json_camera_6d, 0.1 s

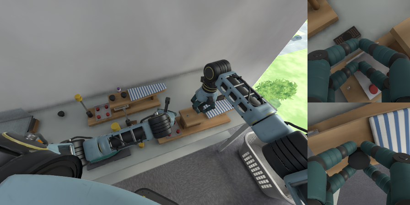R 222 27 644, 1 62 78, 100 -1 0, 4, tips 19 -10 130, 19 10 130, -19 14 130, -19 -11 130. L 62 62 657, 19 -6 98, 96 21 -17, 0, tips 19 7 130, 19 -6 130, -19 -7 130, -19 6 130. Base. Head 23 52. Camera 1469, 0 -62 -79
{"right": {"position": [0.222, 0.027, 0.644], "rotation": [-0.005, -0.782, 0.624, 1.000, -0.007, -0.001], "gripper": 0.004, "thumb": [0.019, -0.010, 0.130], "index": [0.019, 0.010, 0.130], "middle": [-0.019, 0.014, 0.130], "ring": [-0.019, -0.011, 0.130]}, "left": {"position": [0.062, 0.062, 0.657], "rotation": [0.198, -0.976, -0.095, 0.962, 0.212, -0.172], "gripper": 0.000, "thumb": [0.019, 0.007, 0.130], "index": [0.019, -0.006, 0.130], "middle": [-0.019, -0.007, 0.130], "ring": [-0.019, 0.006, 0.130]}, "base": [0.000, 0.000, 0.000], "head": [0.401, 0.902]}

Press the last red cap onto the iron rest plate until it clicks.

{"right": {"position": [0.223, 0.027, 0.644], "rotation": [-0.005, -0.781, 0.624, 1.000, -0.007, -0.001], "gripper": 0.000, "thumb": [0.019, -0.008, 0.129], "index": [0.020, 0.000, 0.125], "middle": [-0.018, 0.013, 0.129], "ring": [-0.018, -0.005, 0.128]}, "left": {"position": [0.063, 0.063, 0.657], "rotation": [0.199, -0.975, -0.096, 0.962, 0.213, -0.171], "gripper": 0.000, "thumb": [0.019, 0.005, 0.129], "index": [0.019, -0.003, 0.128], "middle": [-0.019, -0.003, 0.129], "ring": [-0.019, 0.003, 0.129]}, "base": [0.000, 0.000, 0.000], "head": [0.401, 0.902]}
